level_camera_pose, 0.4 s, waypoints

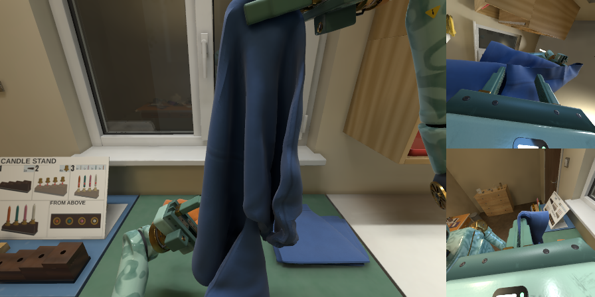R 38 -53 279, -96 28 -6, -6 0 100, 3. L -12 283 314, 86 -51 0, -51 -86 1, 63. Base. Head 0 24. Camera 1354, 0 41 91, 100 0 0
R509487320404528494494500600003 L497571329586449500449414501063 B500500500 E500500

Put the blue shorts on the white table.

R509487320404528494494500600000 L497571328586449500449414501050
